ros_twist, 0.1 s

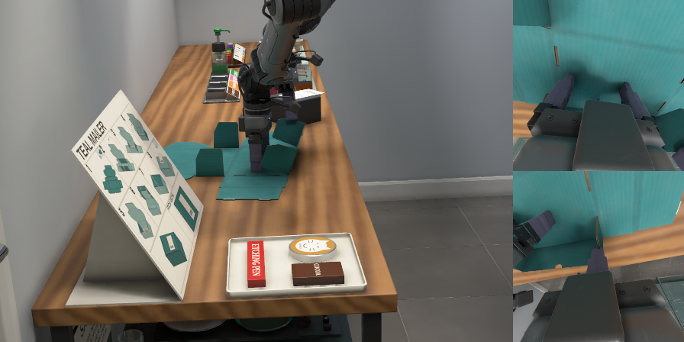R 41 -110 90, -12 10 -99, 1 -99 -10, 0. L 97 44 15, 0 0 -100, 1 -100 0, 88. Base. Camera -267 1851 607, 19 -93 -32, -98 -19 -5

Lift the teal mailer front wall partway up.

right_twist: {linear: {x: 0.011, y: -0.001, z: -0.007}, angular: {x: 0.00, y: 0.03, z: -0.03}}
right_gripper: {position: 0.000}
left_twist: {linear: {x: 0.000, y: 0.000, z: 0.000}, angular: {x: 0.00, y: 0.00, z: 0.00}}
left_gripper: {position: 0.088}
cmd_vel: {linear: {x: 0.000, y: 0.000}, angular: {z: 0.00}}
